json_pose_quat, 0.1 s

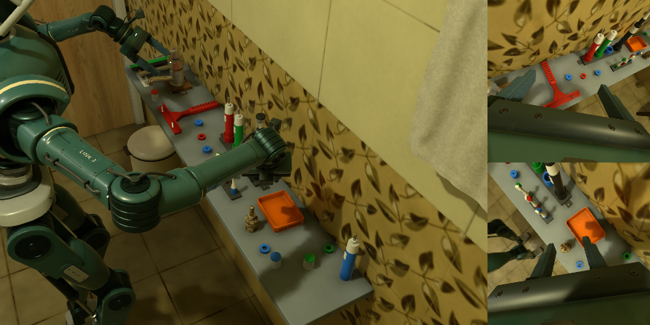R 502 -382 189, 23 41 -88, 87 -49 0, 48. L 461 192 225, 62 -45 -64, -59 -80 -1, 110. Camera 48 -1097 1003, 36 65 -67, 88 -48 0
{"right": {"position": [0.502, -0.382, 0.189], "rotation": [0.123, -0.836, -0.492, -0.210], "gripper": 0.048}, "left": {"position": [0.461, 0.192, 0.225], "rotation": [0.129, 0.860, -0.285, 0.404], "gripper": 0.110}}

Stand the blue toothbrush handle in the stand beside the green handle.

{"right": {"position": [0.502, -0.410, 0.187], "rotation": [0.116, -0.868, -0.422, -0.235]}, "left": {"position": [0.460, 0.192, 0.225]}}
